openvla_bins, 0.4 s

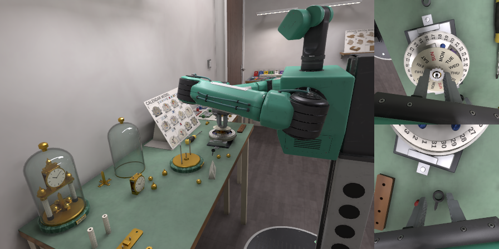R 226 6 1403, 8 97 22, -100 9 -2, 38. L 199 3 1240, 6 94 33, -67 -21 72, 26. Base. Camera 1383, -7 -94 -34

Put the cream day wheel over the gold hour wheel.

128 128 128 128 128 128 89 128 131 129 144 133 112 3 128 128 128
